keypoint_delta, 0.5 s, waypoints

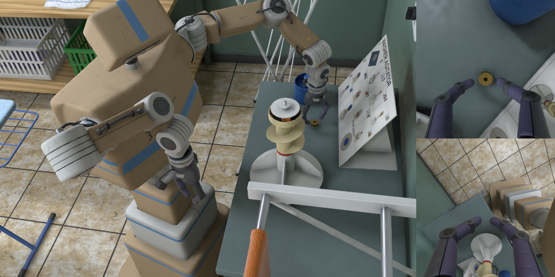R -168 979 734, 0 100 0, -70 0 71, 14, tips 0 -15 146, 0 15 147. L 243 1291 1288, 0 100 0, 92 0 39, 41, tips 0 29 146, 0 -29 146. Base. Camera 1325, -9 72 69, 99 13 0

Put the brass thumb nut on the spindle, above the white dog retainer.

R499500500501499499501499499t500500500i500500500 L499514499491499497513501507t500493500i500507500 B500500500
